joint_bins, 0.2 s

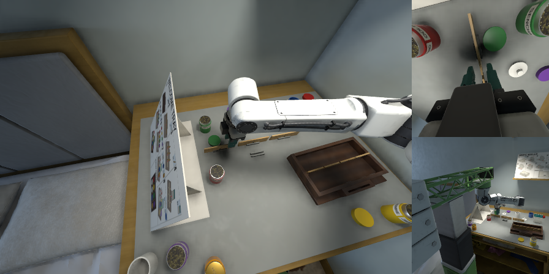R joints 52 76 -106 124 70 -85 -15, 761 30 71, 0 0 -100, 100 1 0, 30. Torso joints 434. Base. Head -12 58. Camera 510 181 541, 52 -11 -85, -21 -98 0

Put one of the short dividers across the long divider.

128 127 126 127 126 129 128 81 128 128 128 128 128 128
